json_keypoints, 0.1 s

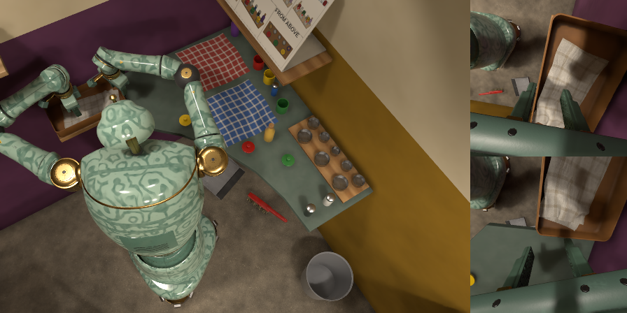R 515 100 119, 9 2 -100, 69 72 8, 48. L 437 266 117, 1 0 -100, 91 41 0, 38. Base. Camera -414 -213 1451, 40 -8 -91, -12 -99 3
{"right": {"points": [503.7, 97.7, 238.9, 491.4, 75.7, 116.8, 538.3, 124.5, 122.1]}, "left": {"points": [435.8, 266.7, 237.1, 463.2, 278.3, 117.2, 409.9, 254.5, 117.0]}, "base": [0.0, 0.0, 0.000]}

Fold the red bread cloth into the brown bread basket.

{"right": {"points": [503.2, 89.3, 240.6, 483.5, 69.5, 119.1, 537.2, 110.8, 122.6]}, "left": {"points": [434.0, 257.9, 239.5, 463.6, 270.4, 119.6, 405.7, 244.6, 119.4]}, "base": [0.1, 0.0, 0.000]}
